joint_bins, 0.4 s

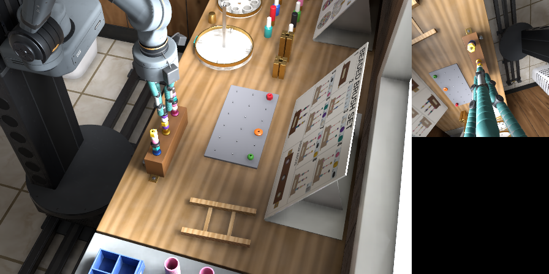R joints 63 -57 17 104 -19 69 41, 468 -172 168, 1 0 -100, -92 -40 -1, 13. Torso joints 672. Base. Camera 838 -956 1122, -19 59 -78, 96 29 -2

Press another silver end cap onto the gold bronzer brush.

127 129 126 126 125 133 127 47 128 128 128 128
